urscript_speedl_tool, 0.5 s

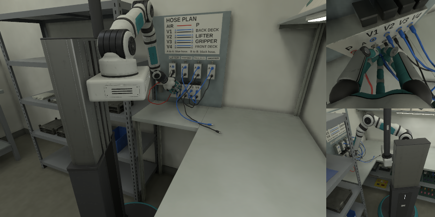R 104 386 1338, 64 63 44, 1 56 -83, 12, tips 0 -14 147, 13 -4 147, 9 11 147, -9 11 147, -12 -4 147. Base. Camera 530, -1 37 93, 100 2 0

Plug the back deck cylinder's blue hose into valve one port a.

speedl(in_tool([0.002, -0.013, 0.012, -0.02, -0.05, -0.05]), a=5)
rq_move(255)
set_thumb([0.000, 0.000, 0.000])
set_index([0.000, 0.000, 0.000])
set_middle([-0.002, 0.000, -0.001])
set_ring([0.005, -0.001, -0.001])
set_little([0.000, 0.000, 0.000])
set_base([0.000, 0.000, 0.000])
